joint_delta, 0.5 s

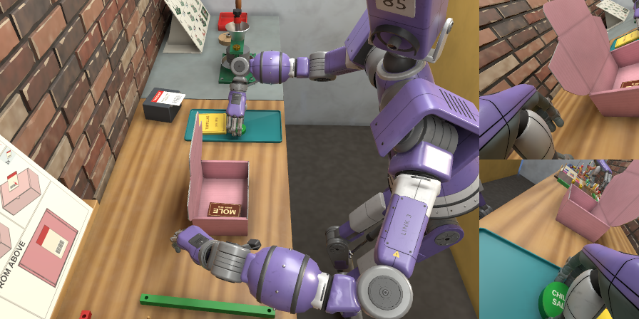R joints 47 47 -16 69 86 -85 -88, 457 -353 800, 0 0 -100, 16 99 0, 50, tips 15 13 124, 21 77 125, 4 78 125, -12 72 121. L joints 49 57 -32 92 93 -42 -41, 543 257 892, 22 -21 -95, -68 67 -31, 42, tips 15 -18 124, 21 -75 125, 4 -75 125, -12 -75 121. Torso joints 452. Base. Camera 395 828 1752, 4 -73 -69, -100 -4 -1

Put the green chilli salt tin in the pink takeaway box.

R505522512607511472603485t501512499i500493499m500494499r500500500 L500500500500500500500501t500500500i500500500m500500500
